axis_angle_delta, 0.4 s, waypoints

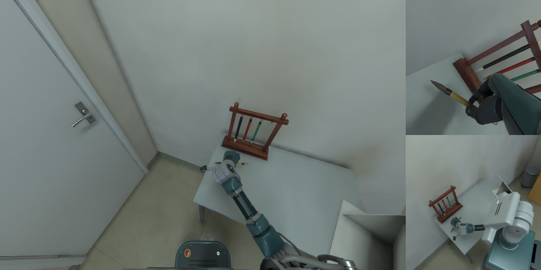R 504 -155 81, 16 -36 -92, 96 -15 23, 0, tips 15 37 125, 16 58 126, 6 44 65, -10 42 58, -22 41 52. Base. Camera 130 -2 745, 66 1 -75, 1 -100 0

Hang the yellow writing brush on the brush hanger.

position: 5.0 -1.1 2.8; rotation: -0.78 -0.46 0.42 26.5; gripper: 0.0; thumb: 0.1 1.0 -0.3; index: 0.2 -1.1 -0.4; middle: 0.0 -0.1 0.0; ring: 0.0 0.0 0.0; little: 0.0 0.0 0.0
base: 0.0 0.0 0.0
